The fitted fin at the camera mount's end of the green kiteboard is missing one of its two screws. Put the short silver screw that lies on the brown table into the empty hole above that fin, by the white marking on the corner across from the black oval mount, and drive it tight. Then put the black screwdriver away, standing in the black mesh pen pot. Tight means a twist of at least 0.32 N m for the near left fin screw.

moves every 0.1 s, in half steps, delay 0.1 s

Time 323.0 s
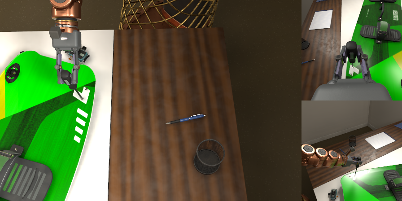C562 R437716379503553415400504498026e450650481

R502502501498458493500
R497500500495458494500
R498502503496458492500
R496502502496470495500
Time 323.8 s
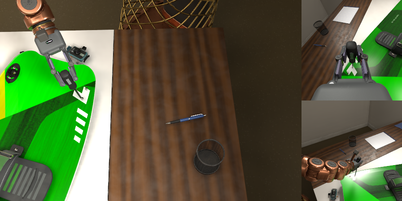C562 R437716379541550423410509457026e436659476

R500502503
hold
R500506503
R502508501
R502506501
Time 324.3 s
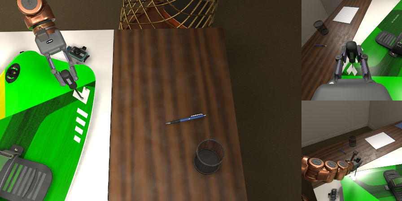C562 R437716380541550423410509457026e436659476

hold
R500504500501498498500
hold
hold
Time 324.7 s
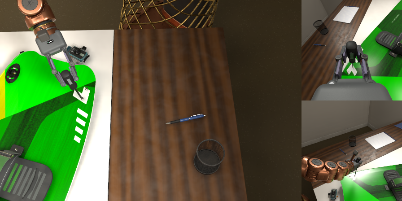C562 R437717380541550424410509457026e436659476

R502502501
hold
hold
hold
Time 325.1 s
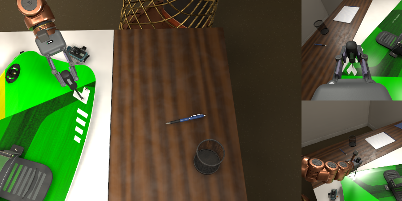C562 R437717380542550424410509457026e435660476

R503502500
R506504499
R504504501
R499502502
hold
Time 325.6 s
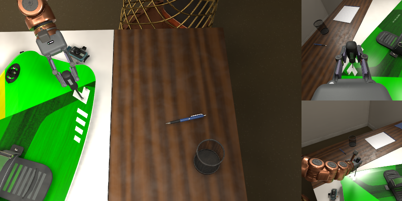C562 R437717380541550424410508457026e436659476

hold
hold
R500502500502518501500
R498504499502534504500
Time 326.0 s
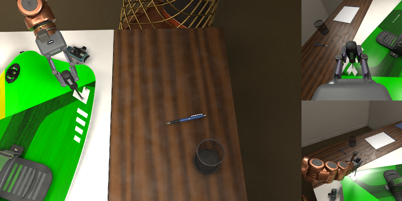C562 R437717380542549424410509457026e435660476

R500502500501540506500
R498504499502540504500
R498500499504540505500
R500502497504542505500
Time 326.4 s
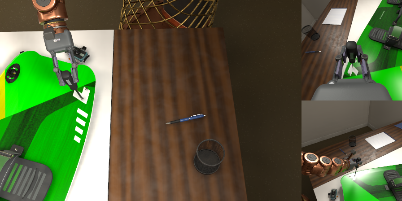C562 R437717380519550416402506481026e444653480

R498498499502542504500
R497502500502542504500
R500502500502538504500
R502502501502532504500
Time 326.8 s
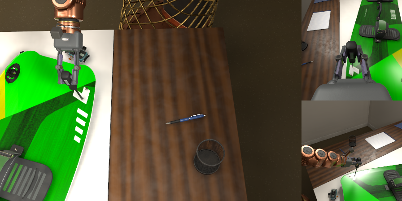C562 R436717380493552415400503509026e452651483

R500504500502532504500
R500504500503538502500
R499504502502542504500
R499504502502542504500
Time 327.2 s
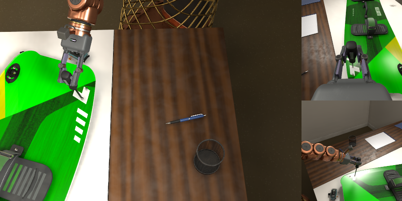C562 R437717380472552419405499532026e457657484

R499504502502544504500
R497502500502544504500
R499502502501542506500
R499502502501542506500
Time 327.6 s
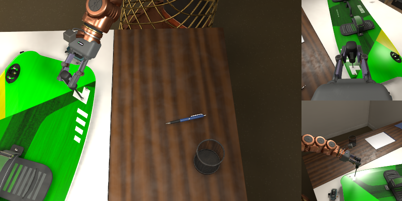C562 R436717380449552432419496558026e469660478

R498500503501544506500e583492430
R499500502501544506500
R499506502502542507500
R500498503502542507500
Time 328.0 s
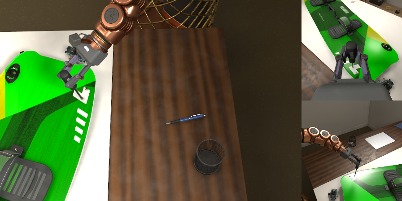C562 R436718380430551450439492579026e486660465

R502498501501538506500e577530438
R504492501
R501490498500502500500
R499488502498482496500
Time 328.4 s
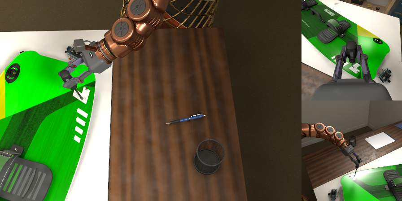C562 R436717380418548469459489591026e500665454

R500492500498468496500
R500498500498460493500
R498500499499460492500
R498498499499458492500
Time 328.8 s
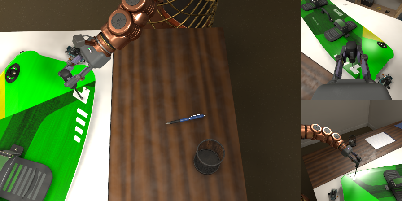C562 R437716380426549454443491582026e490659463

R499500502500458493500
R497498500499458492500
R497500500499458492500
R497498500498458493500
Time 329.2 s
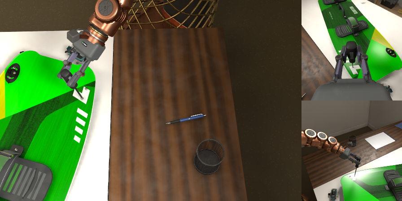C562 R437716380444552435422495562026e473655474

R499498502498458493500
R499500502498458493500
R497498500498458493500
R496496499498456493500
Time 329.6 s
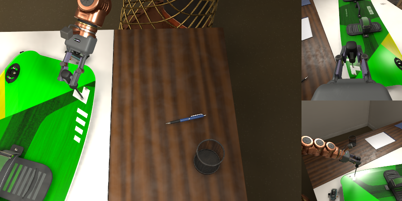C562 R437716380467553422407499538026e460654482

R496496499498458493500
R496500502498458493500e458492499
R499502504498456493500
R496502505496458495500
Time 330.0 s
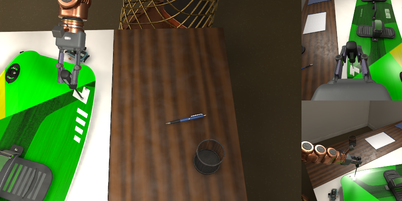C562 R437715379493553415401503510026e453650482

R497496500496458495500
R497500500498458493500
R497500500498458493500
R498500503495458494500
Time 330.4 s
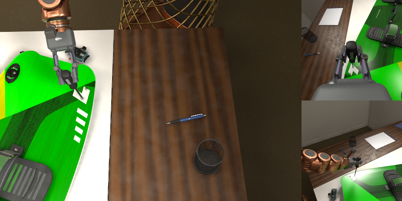C562 R437716379520552417402507481026e444653480

R499504502495462494500
R498508503
R499510502498492499500
hold
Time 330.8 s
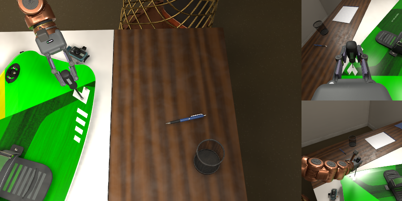C562 R437717380541550423410510458026e436660477

hold
hold
hold
R497502498
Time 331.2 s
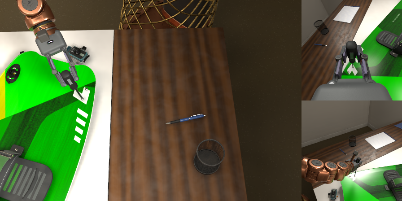C562 R437717380542550424410509457026e435661476

R492502497
R495500496
R498498499
hold
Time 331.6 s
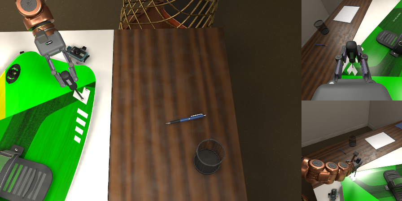C562 R437717380542550424410510457026e435661476

hold
R498500499
hold
hold
R497500498
